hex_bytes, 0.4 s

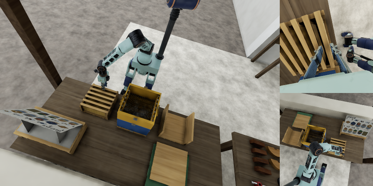R -173 1084 745, 0 100 0, 28 0 96, 33. Base. Camera 1228, 12 83 54, 99 -15 0

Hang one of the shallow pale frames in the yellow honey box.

7FF7FE8DE800800800C31800800800
